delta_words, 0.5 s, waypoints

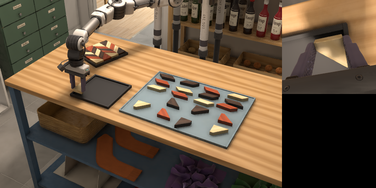R -311 958 1461, -4 100 -7, -87 0 50, 48. Base. Camera 1009, -1 56 83, 100 2 0

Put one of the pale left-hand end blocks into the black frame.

R left 4 down 12 near 2 close 10 B500500500
